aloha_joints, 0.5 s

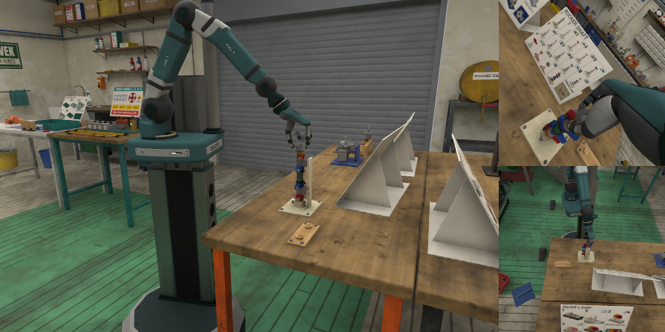R joints -92 18 120 5 0, 23 520 234, 0 0 -100, -4 100 0, 17, tips 19 26 124, 15 72 125, 7 43 74. Torso joints 686. Base. Camera 1189 609 471, -94 -22 -26, -22 98 -2
[-1.613, 0.317, 2.089, 0.091, 0.000, 0.18, 0.019, 0.026, 0.124, 0.015, 0.072, 0.125, 0.007, 0.043, 0.074, 0.686, 0.000, 0.000, 0.000]

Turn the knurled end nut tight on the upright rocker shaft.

[-1.577, 0.307, 2.105, 0.082, -0.001, 0.22, 0.015, 0.021, 0.124, 0.015, 0.070, 0.126, 0.007, 0.043, 0.074, 0.686, 0.000, 0.000, 0.000]
